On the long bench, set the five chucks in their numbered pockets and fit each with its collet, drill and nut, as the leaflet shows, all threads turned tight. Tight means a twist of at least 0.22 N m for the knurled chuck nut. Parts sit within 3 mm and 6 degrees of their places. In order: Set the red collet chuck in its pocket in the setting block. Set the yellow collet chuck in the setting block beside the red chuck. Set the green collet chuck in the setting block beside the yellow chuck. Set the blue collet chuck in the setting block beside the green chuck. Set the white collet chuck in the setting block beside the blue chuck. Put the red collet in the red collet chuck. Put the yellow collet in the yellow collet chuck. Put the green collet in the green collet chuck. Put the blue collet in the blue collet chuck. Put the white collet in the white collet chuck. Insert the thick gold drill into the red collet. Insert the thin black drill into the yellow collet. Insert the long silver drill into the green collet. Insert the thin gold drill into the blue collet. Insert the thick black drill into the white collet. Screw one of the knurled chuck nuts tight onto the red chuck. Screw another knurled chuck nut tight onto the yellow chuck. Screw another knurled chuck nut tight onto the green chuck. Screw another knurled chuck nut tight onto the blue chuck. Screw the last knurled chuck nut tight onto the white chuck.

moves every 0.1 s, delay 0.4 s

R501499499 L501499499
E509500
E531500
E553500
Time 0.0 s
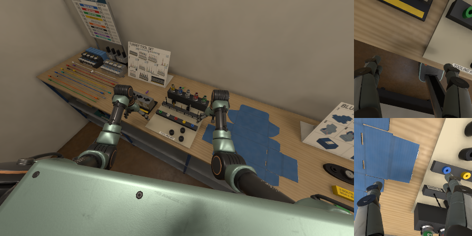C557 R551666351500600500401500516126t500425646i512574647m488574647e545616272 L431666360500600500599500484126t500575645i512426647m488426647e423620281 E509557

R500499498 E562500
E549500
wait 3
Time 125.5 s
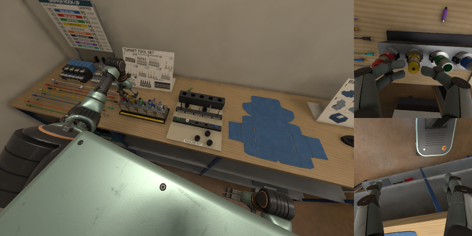C557 R575673245500600501409500542126t500425646i512574647m488574647e551618169 L420645388497600501597503476028t500523629i512478631m488478631e406599310 E524557

L532509472
L544513478499500499500
L549514482
L550514484
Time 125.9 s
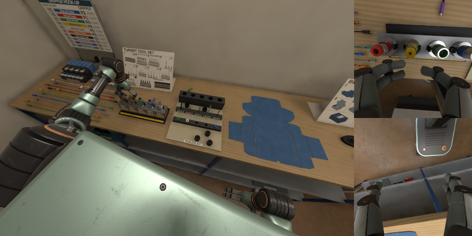C557 R575673245500600501409500542126t500425646i512574647m488574647e551618169 L421643380497600502597504476028t500523629i512478631m488478631e398597304 E524557

L551515484
L551515483500500499500
L550514482
L549514483
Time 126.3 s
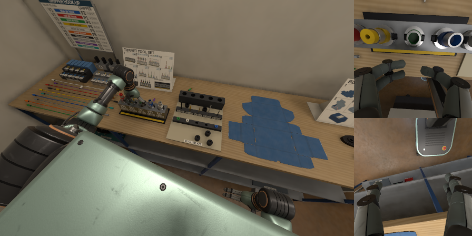C557 R576673246500600501409500542126t500425646i512574647m488574647e551618170 L436648371497600501597503476028t500523629i512478631m488478631e404606300 E524557

L549515484499500499500
L550515483
L549515483
L548515483
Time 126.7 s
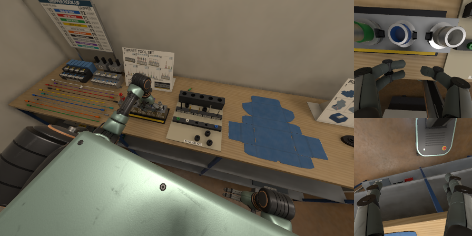C557 R575673246500600501409500542126t500425646i512574647m488574647e551618169 L457654364498600501597502476028t500523629i512478631m488478631e424619296 E524557

L546514484500500499500
L542512490
L535510500
L524507511
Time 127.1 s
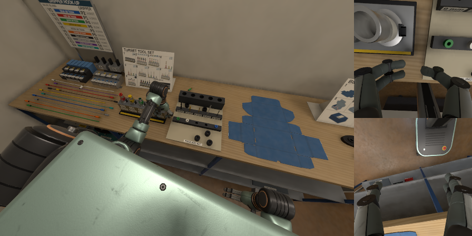C557 R575673246500600501409500542126t500425646i512574647m488574647e550618169 L478661357499600500597501476028t500523629i512478631m488478631e447626288 E524557

L514504521
L507501522
L502499517
L500499509
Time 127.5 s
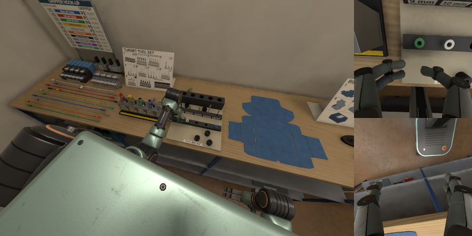C557 R575673246500600501409500542126t500425646i512574647m488574647e550618170 L496667354500600499597500476028t500523629i512478631m488478631e464625284 E524557

hold
hold
hold
hold
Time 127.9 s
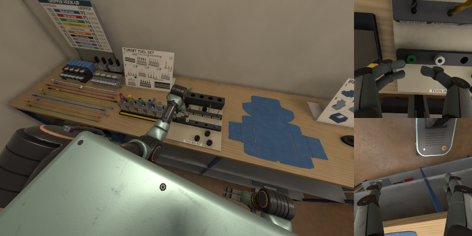C557 R575673245500600501409500542126t500425646i512574647m488574647e550618169 L501668362499600499597500476028t500523629i512478631m488478631e467622291 E524557

hold
hold
hold
L498500500
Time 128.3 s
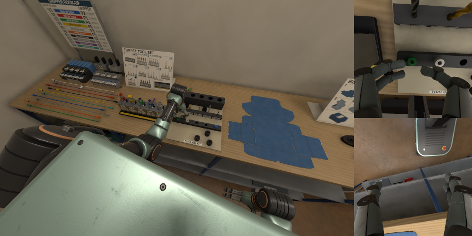C557 R575673246500600501409500542126t500425646i512574647m488574647e550618169 L501668363500600500597500476028t500523629i512478631m488478631e467621292 E524557

hold
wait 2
L500504499
L500510499
L500515498
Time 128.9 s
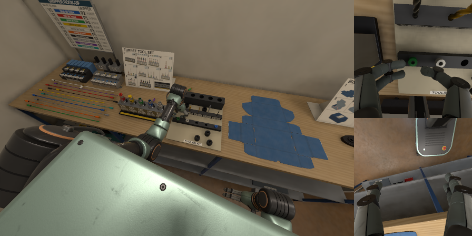C557 R575673245500600501409500542126t500425646i512574647m488574647e550618169 L500668363500600500597500476028t500523629i512478631m488478631e467621292 E524557

L500516499
L500512499
L500507500501500499500
L500502500
hold
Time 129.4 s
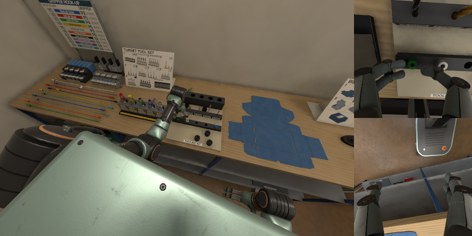C557 R575673246500600501409500542126t500425646i512574647m488574647e550618169 L500672363500600500597500476028t500523629i512478631m488478631e466622292 E524557

hold
hold
hold
hold
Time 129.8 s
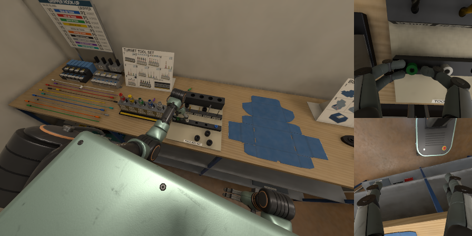C557 R575673245500600501409500542126t500425646i512574647m488574647e550618169 L501676363500600500597500476028t500523629i512478631m488478631e466622291 E524557

hold
Lt500495500i500505500m500506499
hold
Li500505500
Lt500497500i500505500m500505500
Li500505500m500505500
Lt500497500i500505500m500505500
Lt500501499i500501499m500500499
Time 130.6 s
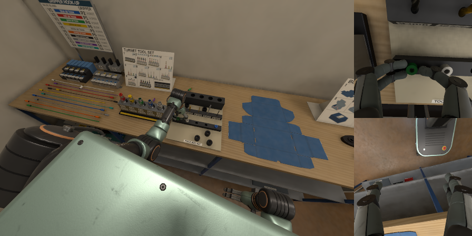C557 R575673246500600501409500542126t500425646i512574647m488574647e550618169 L501676363501600500597500476019t500519629i512482631m488482631e466622291 E524557

L500500499t500499498i500502498m500501498
L500497499t500498498
L500490499t500497499i500503499m500503499
L500486499
L500485499
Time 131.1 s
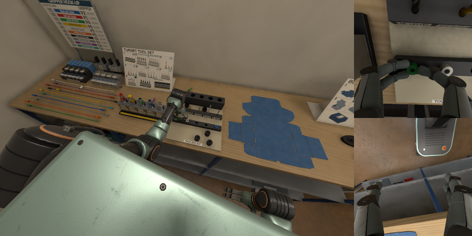C557 R575673246500600501409500542126t500425646i512574647m488574647e551618169 L501676363501600500597500476015t500518630i512486631m488486631e466622291 E524557

L499487499
L499490500
L498493502t500497499
L498493506500501500500
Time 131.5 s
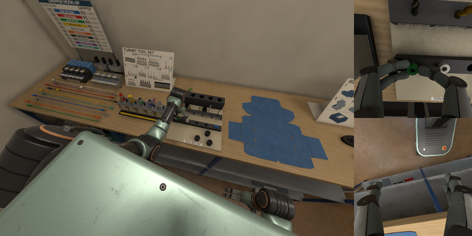C557 R575673245500600501409500542126t500425646i512574647m488574647e550618169 L501673363501600500597499476014t500517629i512486631m488486630e466622291 E524557

L496488511500502500500
L493480519500503500500
L491472527500504500500
L490468532500505500500
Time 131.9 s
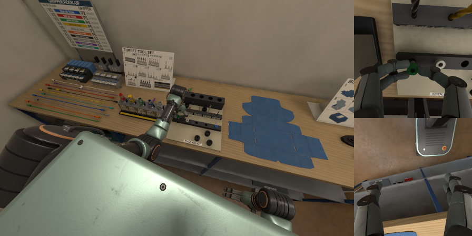C557 R575673246500600501409500542126t500425646i512574647m488574647e550618169 L501669363501600500597500476014t500517629i512486631m488486630e466621292 E524557

L489465534500505500500
L489464536500505500500
L489464535500505500500
L489466532500505500500
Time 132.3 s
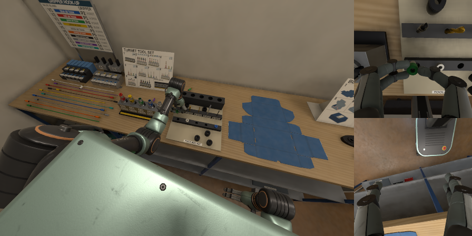C557 R575673246500600501409500542126t500425646i512574647m488574647e550618170 L498662371500600500596500472014t500517629i512486631m488486630e465618300 E524557

L490469529500504500500
L492475523501503500500
L494481517501503500500
L496487510
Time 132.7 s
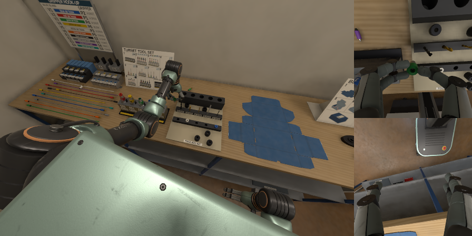C557 R575673245500600501409500542126t500425646i512574647m488574647e550618169 L494648386500600500594500465014t500517629i512486631m488486630e464607315 E524557

L498492505
hold
hold
L500499499
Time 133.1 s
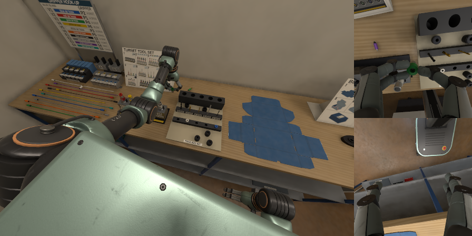C557 R575673245500600501409500542126t500425646i512574647m488574647e550618169 L491637397500600500592500460014t500517629i512486631m488486630e464597324 E524557

hold
hold
hold
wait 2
L500498499
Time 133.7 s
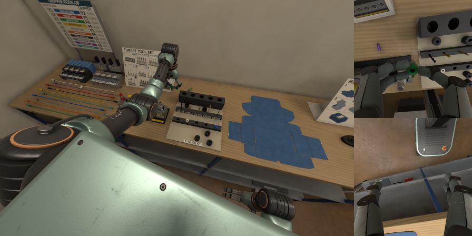C557 R575673245500600501409500542126t500425646i512574647m488574647e550618169 L490635398500600500591500459014t500517629i512486631m488486630e464595325 E524557

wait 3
B497503504
B488512517
B476523533
B467531545
B464534549
B467531545
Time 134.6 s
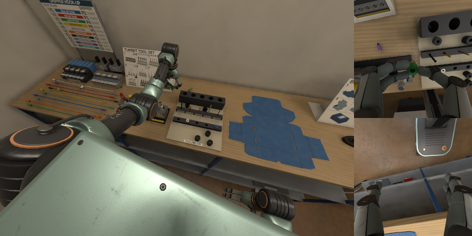C557 R575673245500600501409500542126t500425646i512574647m488574647e550618169 L490635398500600500591500459014t500517629i512486631m488486630e464595325 E524557

L501499498 B477522531
B489510515
hold
Li500504498m500503499
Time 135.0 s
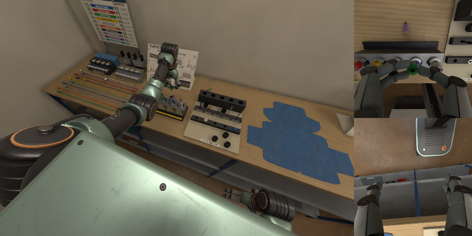C557 R575672245501600501409500542126t500425646i512574647m488574647e552618168 L490635398501600500591500459014t500517629i512486631m488486630e469595326 E524557

hold
hold
hold
hold
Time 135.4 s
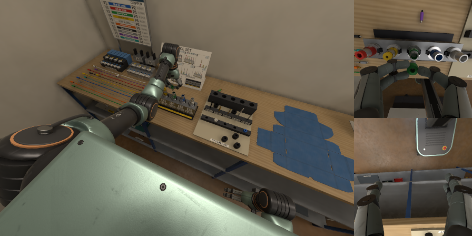C557 R576673246501600501409500542126t500425646i512574647m488574647e552618170 L492635398501600500591500459014t500517629i512486631m488486630e465595326 E524557

hold
hold
hold
hold
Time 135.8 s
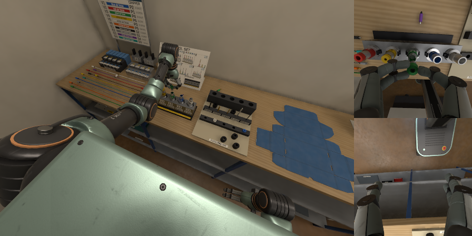C557 R575673245500600501409500542126t500425646i512574647m488574647e551618169 L490635398500600500591500459014t500517629i512486631m488486631e465595325 E524557

L498503499
L498507498501500501500
L500511498
L502511499
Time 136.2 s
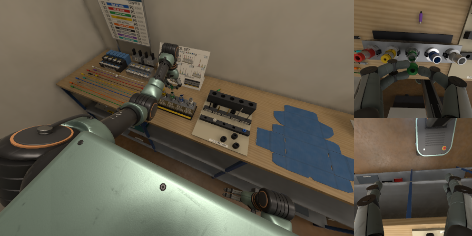C557 R575673245500600501409500542126t500425646i512574647m488574647e550618169 L490635398500600500591500459014t500517629i512486631m488486631e463595325 E524557

L501509500500500501500
L500505500
hold
L499499498
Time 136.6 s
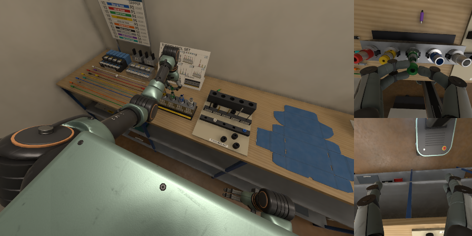C557 R575673245500600501409500542126t500425646i512574647m488574647e551618169 L491639398499600501591501459014t500517629i512486631m488486631e465596324 E524557

hold
hold
hold
hold
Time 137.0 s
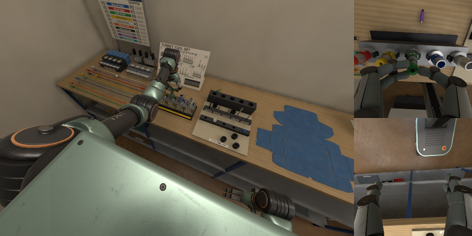C557 R575673245500600501409500542126t500425646i512574647m488574647e550618169 L491641399498600501591502459014t500517629i512486631m488486631e465596324 E524557

hold
L499499499
L498500499500501501500
L498503499
L499504499
L499505499
L499504499
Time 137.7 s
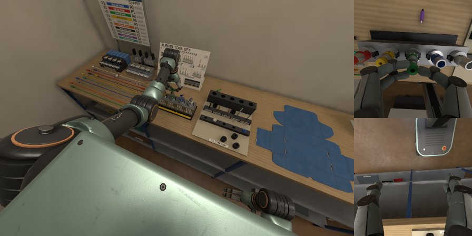C557 R575673245500600501409500542126t500425646i512574647m488574647e550618169 L491641398498600501591502459014t500517629i512486631m488486631e465596324 E524557

hold
hold
L500499499t500498500
hold
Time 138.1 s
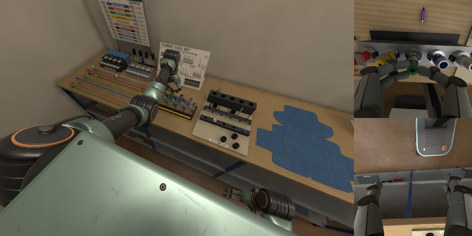C557 R575673245500600501409500542126t500425646i512574647m488574647e550618169 L490643399498600501591503458014t500517629i512486631m488486631e465596324 E524557

hold
hold
hold
L499501498
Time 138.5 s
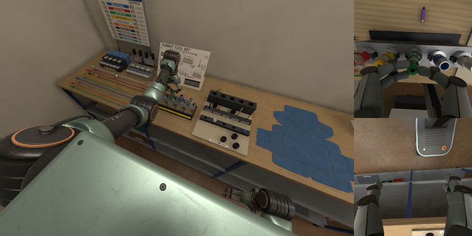C557 R575673245500600501409500542126t500425646i512574647m488574647e550618169 L490644399498600501591503458014t500517629i512486631m488486631e465596324 E524557

L499504498
L499506499
L500506499
L500503499
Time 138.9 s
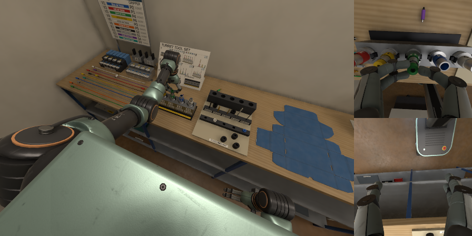C557 R575673245500600501409500542126t500425646i512574647m488574647e550618169 L490644399498600501591503458014t500518630i512487631m488486631e465596324 E524557

hold
hold
Lt500499499i500501499m500501499
Lt500500499i500501500m500501500
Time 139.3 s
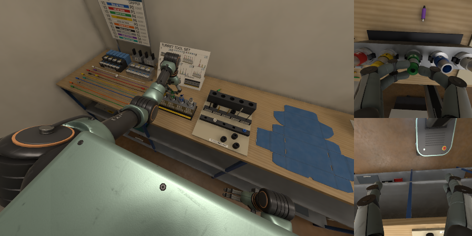C557 R575673245500600501409500542126t500425646i512574647m488574647e550618169 L490647399498600501591503458014t500518630i512487630m488486630e465597323 E524557

Lt500502500i500498500m500498500
Lt500503500i500497500m500497500
Lt500504501i500496500m500496500
Lt500505500i500493500m500493500
Lt500503500
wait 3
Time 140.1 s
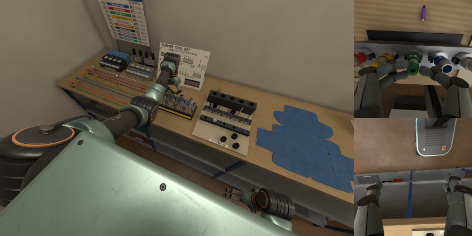C557 R575673245500600501409500542126t500425646i512574647m488574647e550618169 L490647398498600501591503458020t500521630i512484630m488484631e465597323 E524557

L499496499
L499491499
L499485499t500499500
L500481499
L500481499
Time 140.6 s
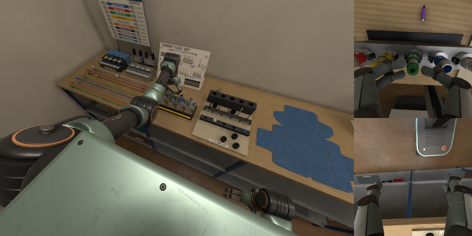C557 R575673245500600501409500542126t500425646i512574647m488574647e550618169 L490647398498600501591503458028t500524630i512478631m488478631e465597323 E524557

L500486499
L499492499
L499496499
hold
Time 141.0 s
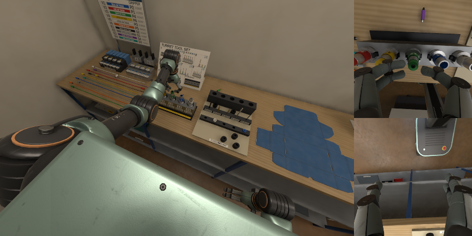C557 R575673245500600501409500542126t500425646i512574647m488574647e550618169 L490642398498600501591503458028t500523630i512478631m488478631e465596324 E524557

hold
B500500499
B500495492
B499486480
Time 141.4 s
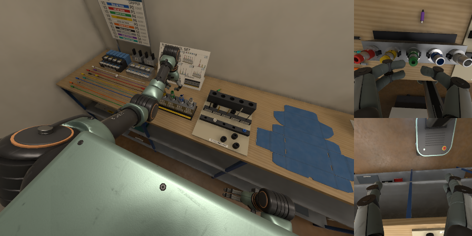C557 R575673245500600501409500542126t500425646i512574647m488574647e550618169 L490638399498600501591503458028t500523630i512478631m488478631e465595325 E524557

L502498498 B498474465
B497465451
B497456439
B496451432
B495448426
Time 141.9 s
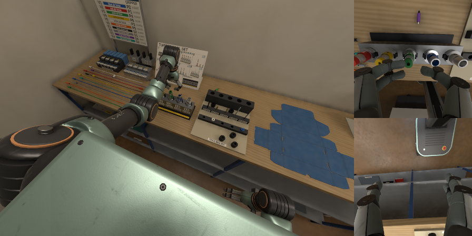C557 R576672245501600500409501542126t500425646i512574647m488574647e552618168 L491639398498600501591502458028t500523630i512478631m488478631e467595324 E524557

B494448425
B494449427
B495451430
B496458439
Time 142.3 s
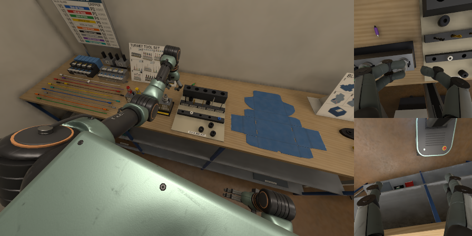C557 R576673245500600501409500542126t500425646i512574647m488574647e551618168 L491638398498600501591502458028t500523630i512478631m488478631e465595324 E524557

B497466451
B498475464
B499485478
hold
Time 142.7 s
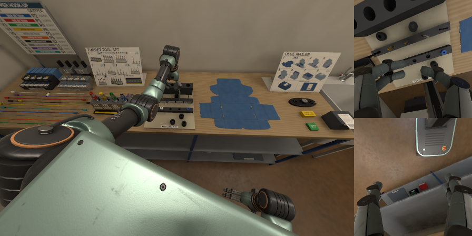C557 R575673245500600501409500542126t500425646i512574647m488574647e550618169 L490638398497600501591503458028t500523630i512478631m488478631e464596324 E524557

hold
hold
hold
hold
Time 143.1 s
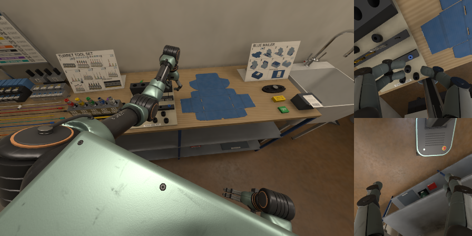C557 R574673246500600501409499542126t500425646i512574647m488574647e548618170 L489638399497600501591503458028t500523630i512478631m488478631e463595325 E524557

hold
hold
hold
hold
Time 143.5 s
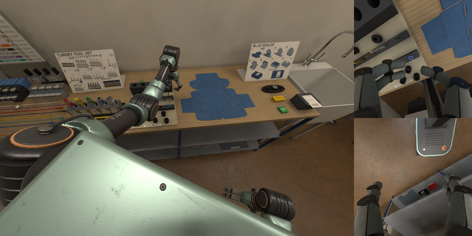C557 R576673245501600501409500542126t500425646i512574647m488574647e551618169 L491639398498600501591502458028t500523630i512478631m488478631e466595324 E524557

hold
L498506497500497500500
L497514495500494500500
L493528492500489499500
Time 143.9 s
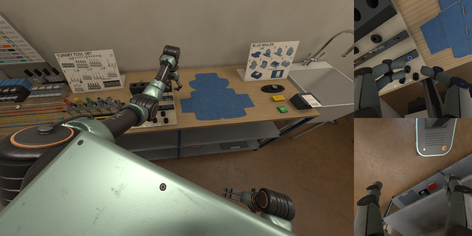C557 R575673245500600501409500542126t500425646i512574647m488574647e550618169 L490638399497600501591503458028t500523630i512478631m488478631e465595325 E524557

L490538491500485499500
L489545489500483499500
L490546489500483498500
L491542490500485499500
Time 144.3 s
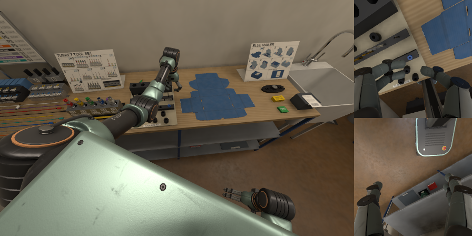C557 R575673245500600501409500542126t500425646i512574647m488574647e550618169 L490641398497600501593503462028t500523630i512478631m488478631e464597324 E524557

L493538492500488499500
L496531495501493499500
L497525497501496500500
L499517498
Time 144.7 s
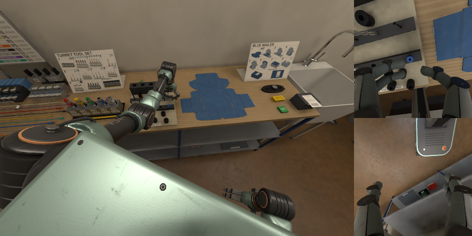C557 R575673245500600501409500542126t500425646i512574647m488574647e551618169 L486659394499600500599501484028t500523630i512478631m488478631e460604319 E524557

L500509499
L500503500
hold
hold
